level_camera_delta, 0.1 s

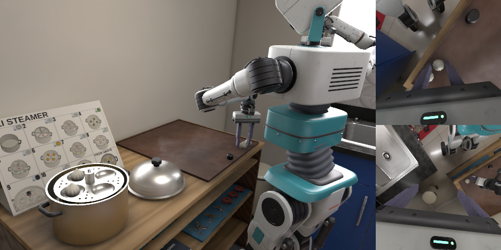R 610 162 1335, 0 100 0, -98 0 -20, 128. L 308 528 1254, 0 100 0, -99 0 -15, 46. Base. Camera 558, 2 33 94, 100 -5 0

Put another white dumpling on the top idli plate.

R500500500 L501503500500500500500 B500500500
